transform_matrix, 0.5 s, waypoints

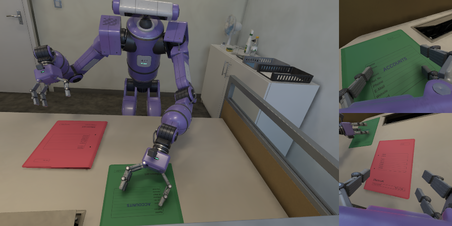R 440 -414 148, 62 29 -73, -3 -92 -40, 128. L 890 -9 20, 72 -39 -57, -36 -92 17, 128. Camera 1354 -28 609, -86 15 -48, 12 99 10
right matrix: 0.784 -0.034 0.620 0.440 -0.273 -0.916 0.295 -0.414 0.558 -0.401 -0.727 0.148; gripper: 0.128
left matrix: 0.590 -0.363 0.721 0.890 -0.088 -0.917 -0.389 -0.009 0.802 0.166 -0.573 0.020; gripper: 0.128

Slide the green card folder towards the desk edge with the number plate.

right matrix: 0.785 -0.031 0.619 0.441 -0.271 -0.916 0.297 -0.414 0.557 -0.401 -0.727 0.147
left matrix: 0.589 -0.360 0.724 0.897 -0.085 -0.918 -0.387 -0.013 0.804 0.166 -0.571 0.024
